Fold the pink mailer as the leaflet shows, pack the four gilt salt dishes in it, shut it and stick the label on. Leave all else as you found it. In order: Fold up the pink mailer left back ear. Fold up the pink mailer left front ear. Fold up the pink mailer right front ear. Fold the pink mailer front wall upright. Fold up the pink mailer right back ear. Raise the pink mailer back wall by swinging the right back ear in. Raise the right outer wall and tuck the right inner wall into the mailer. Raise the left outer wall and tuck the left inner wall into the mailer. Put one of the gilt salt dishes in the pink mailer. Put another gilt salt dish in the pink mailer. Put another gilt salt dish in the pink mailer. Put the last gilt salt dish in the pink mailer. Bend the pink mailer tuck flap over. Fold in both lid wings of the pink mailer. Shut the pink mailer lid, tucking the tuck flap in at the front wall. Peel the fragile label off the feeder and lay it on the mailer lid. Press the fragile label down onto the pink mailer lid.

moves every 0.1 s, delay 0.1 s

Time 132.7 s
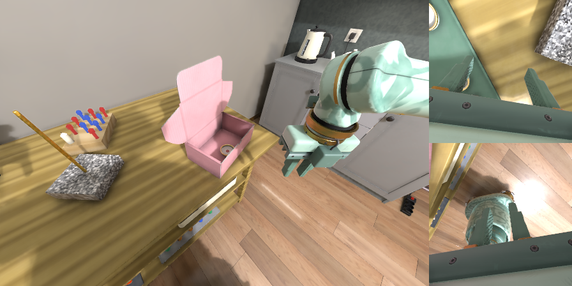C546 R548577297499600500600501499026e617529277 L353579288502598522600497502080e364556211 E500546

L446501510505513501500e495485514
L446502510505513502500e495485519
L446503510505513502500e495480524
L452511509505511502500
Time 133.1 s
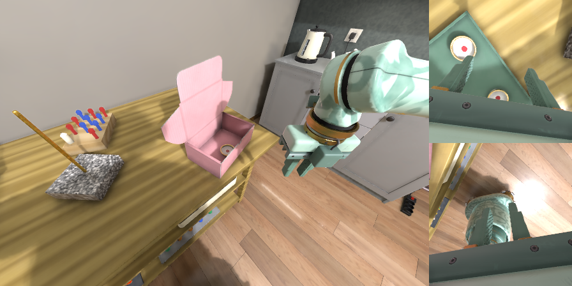C546 R548577297499600500600501499026e617529277 L333579292507596527599497484080e363551217 E500546

L461524508504508502500
L473535505502504502500
L485541502
L494534499
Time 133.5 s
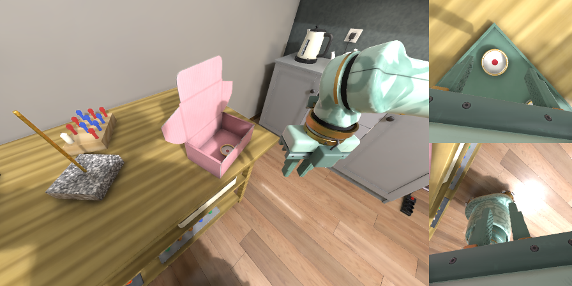C546 R548577297500600500600500499026e617529277 L317589296511594531596499471080e362544227 E500546

L498517498
hold
hold
hold
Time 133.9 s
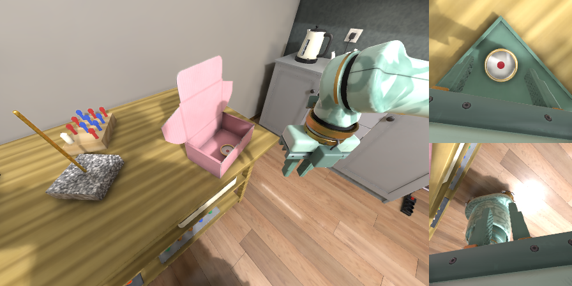C546 R548577297500600500600500499026e617529277 L316598295509595531596500472080e362544227 E500546

hold
hold
L500500500
L500500501
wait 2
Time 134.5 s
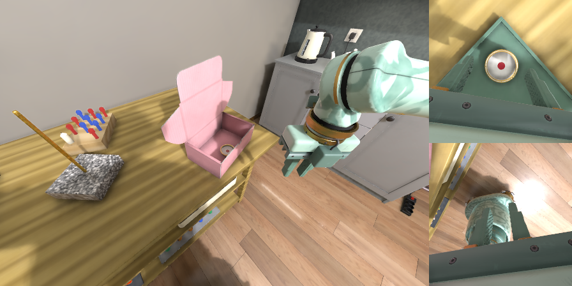C546 R548577297500600500600500499026e617529277 L316598296509595531596500472080e362544227 E500546

hold
L503508500500495500496
L506517500500491500500
L504518500500494500500
L502514500
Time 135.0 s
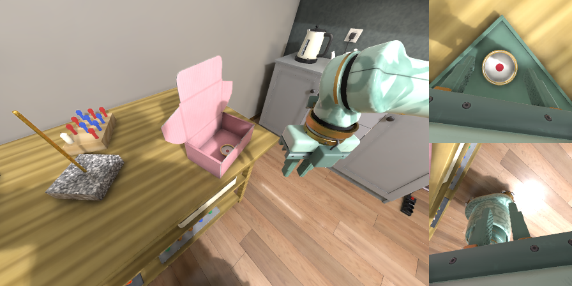C546 R548577297500600500600500499026e617529277 L317603296507595532598500479076e362546225 E500546

L500508500
L500502499
L500500499500499500497
L500500499500499500497
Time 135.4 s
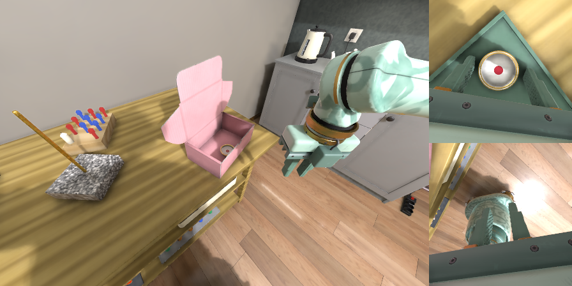C546 R548577297500600500600500499026e617529277 L317606296507595532598500480076e362546225 E500546

hold
L500500500500501500496
hold
L500500500500500500496
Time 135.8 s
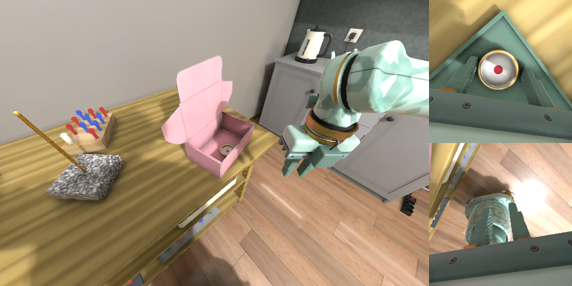C546 R548577297500600500600500499026e617529277 L317606296507595532598500480069e362546225 E500546

hold
L500500500501500500496
hold
L500500499500500500496
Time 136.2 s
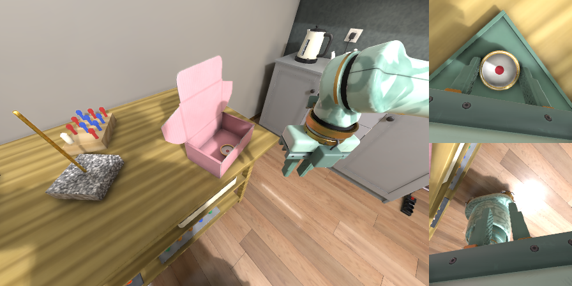C546 R548577297500600500600500499026e617529277 L317606296507594532598500480061e362546225 E500546

hold
L500500500500500500496
hold
L500496500500499500496
L500477499499498500500
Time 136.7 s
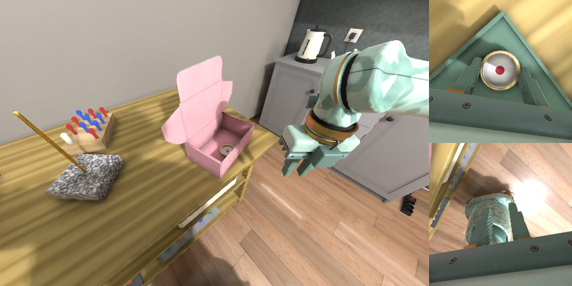C546 R548577297500600500600500499026e617529277 L317606296507595532598500480057e362546225 E500546

L501457499498497500505
L504447499497494500500
L510449498497492500500
L525463495496491499500
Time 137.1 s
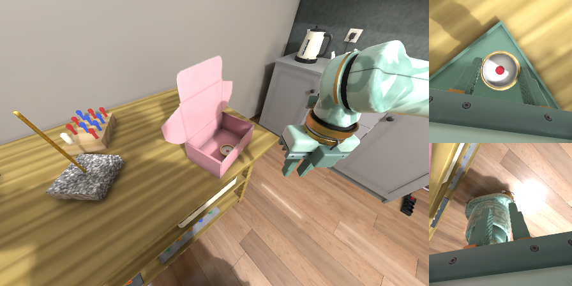C546 R548577297500600500600500499026e617529277 L318588296504595530599499487057e362545224 E500546

L540477491496491499500e502512481
L548489489496491499500e503516478
L552496489496491499500
L553499489495492499500
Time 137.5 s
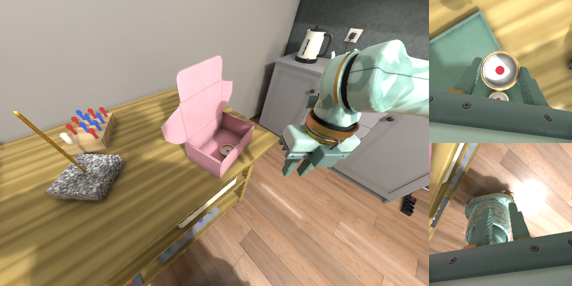C546 R548576297500600500600500499026e617528277 L335579292500597525600499501057e362548216 E500546

L553498488495492498500
L553498488496491498500e502499489
L553499489496491499500e501498492
L554499490496491499500e500495497
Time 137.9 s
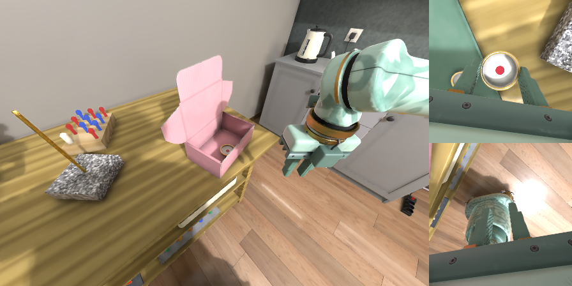C546 R548576297500600500600500499026e617528277 L361579286497598518599500517057e364549208 E500546

L554499491495491498500e498493502
L554499494496491498500
L554500498496492499500
L555500503497493499500
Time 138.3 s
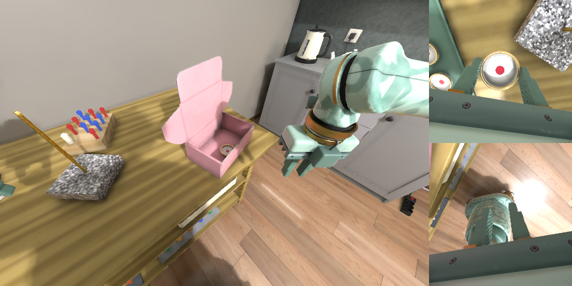C546 R548577297500600500600500499026e617529277 L381579284496599513596500528057e363547210 E500546

L554500507498493498500
L553499512499493498500
L552499515500494499500
L552500518500494499500
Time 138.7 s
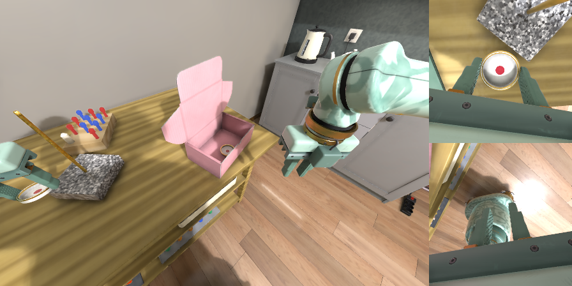C546 R548577297500600500600500499026e617529277 L404579288495599509592501539057e362540224 E500546

L551499520500494499500
L551499520500494499500e516484560
L552500518501494499500
L552499514501494499500
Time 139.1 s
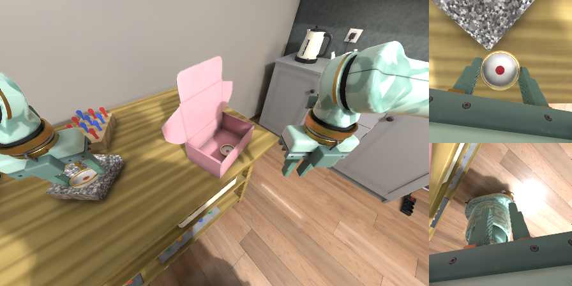C546 R548577297500600500600500499026e617529277 L425579296494599509588501547057e366534250 E500546

L553500511501494499500
L554501507501494500500
L554501503502494502500
L554501499503494502500
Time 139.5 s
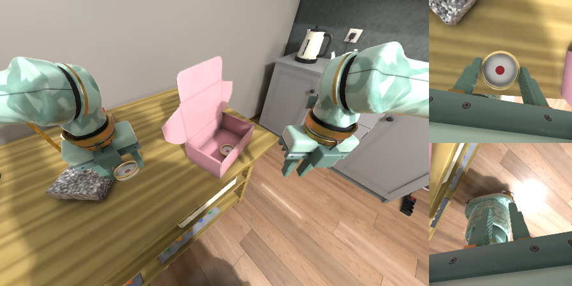C546 R548577297500600500600500499026e617529277 L448580301492599510583501555057e380527273 E500546

L555502497503494502500e555476538
L555501500503494502500e558468530
L553500507503493501500e562463519
L548499518503493501500e561465511
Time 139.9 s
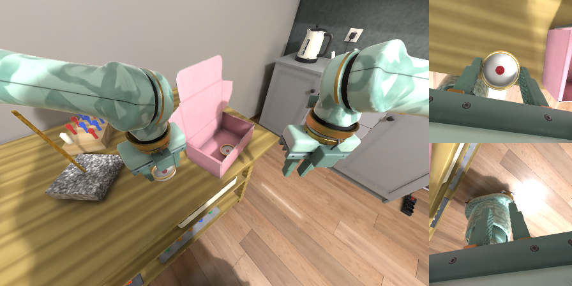C546 R548576297500600500600500499026e617528277 L474580301486598513577502564057e410512291 E500546

L542498529503494502500e555475507
L535497538504494502500
L529497544504494502500
L525497546503494502500
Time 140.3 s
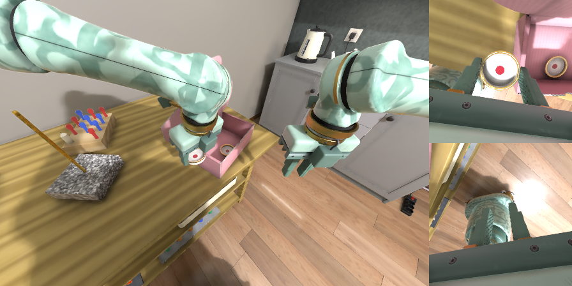C546 R548577297500600500600500499026e617529277 L488580315482597516571502571057e427506294 E500546

L524496547504493502500
L524496548504493502500
L524498546504494502500
L521509541504495502500
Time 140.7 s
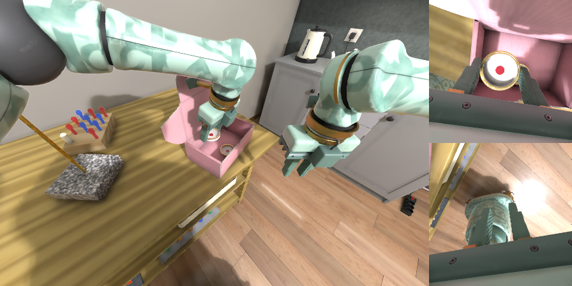C546 R548577297500600500600500499026e617529277 L499579335476596517563502578057e444510297 E500546

L516518532503497502500
L509515518
L503505506
L500499500501500499500
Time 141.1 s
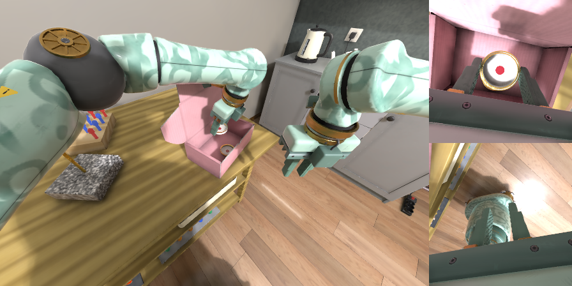C546 R548577297500600500600500499026e617529277 L504584346473594519560501580057e458519298 E500546

L500499499
hold
hold
hold
hold
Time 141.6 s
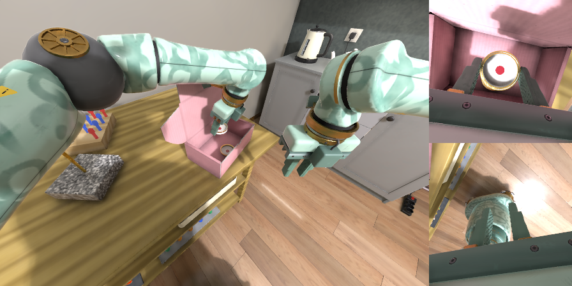C546 R548577297500600500600500499026e617529277 L504584346474595519560500580057e458519298 E500546

L500499498
hold
L500499499
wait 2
L492520506
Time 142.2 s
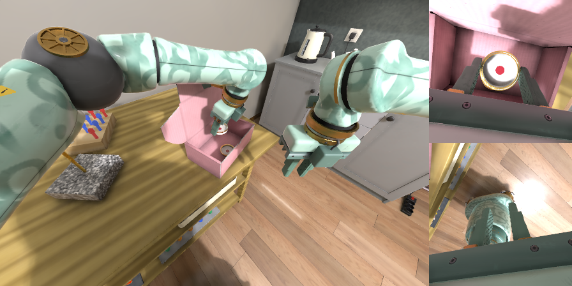C546 R548577297500600500600500499026e617529277 L505584346474595519560500580057e458519298 E500546

L485539512
L486544511
L491538506
L496528502
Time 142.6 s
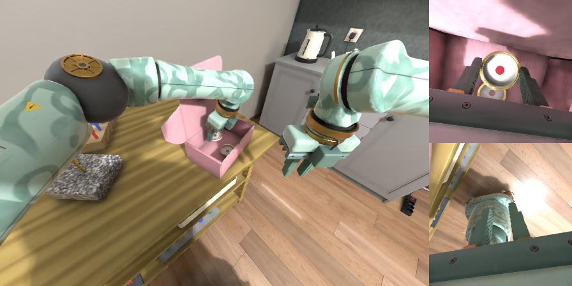C546 R548577297500600500600500499026e617529277 L500600350474595519560500580057e455530301 E500546

L499519501
L500510500
hold
hold
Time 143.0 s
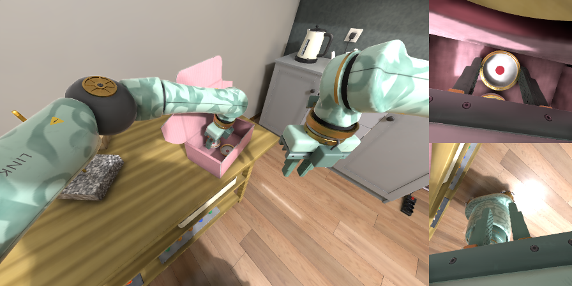C546 R548577297500600500600500499026e617529277 L499607351474595519560500580057e456533301 E500546

hold
L500499499500500500510
hold
hold
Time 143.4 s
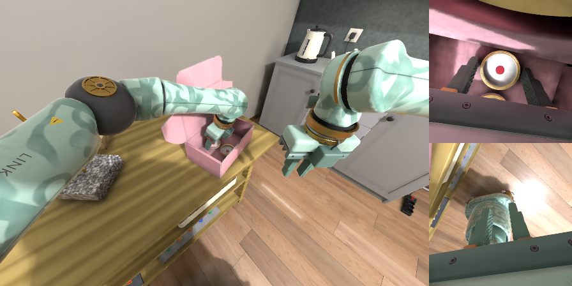C546 R548577297500600500600500499026e617529277 L499607350474595519560500580067e455533301 E500546

hold
L502487498
L504465496
L507450492
L509448486
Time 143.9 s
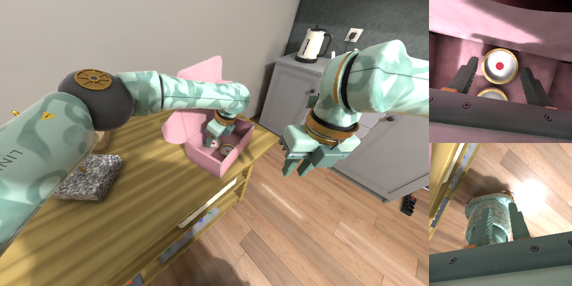C546 R548577297500600500600500499026e617529277 L500600350474595520560500580067e455529301 E500546

L504458476498501499500
L494472463496504496500
L483485454494507494500
L478494450492508492500
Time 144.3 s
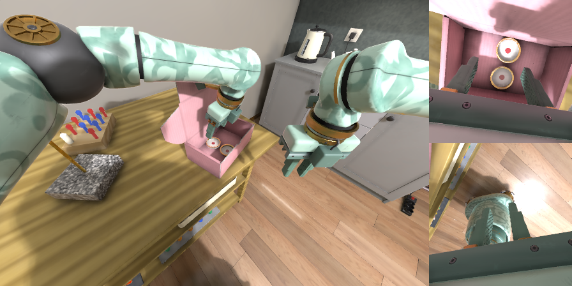C546 R548577297499600500600501499026e617529277 L501582340477596518562500578067e449515298 E500546

L476499450491509492500
L475500449491509492500
L472500451491508492500
L467500455491508493500
